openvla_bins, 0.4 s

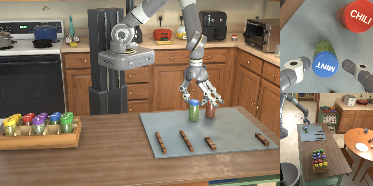R 264 35 1487, 3 95 32, 76 18 -62, 55, tips 0 -41 176, 30 122 159, 0 38 178, -30 125 157. Base. Camera 660, 0 -94 -35

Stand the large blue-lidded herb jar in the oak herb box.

128 128 128 128 128 128 78 128 132 128 128 127 129 128 125 129 128 128 128 128 128 128
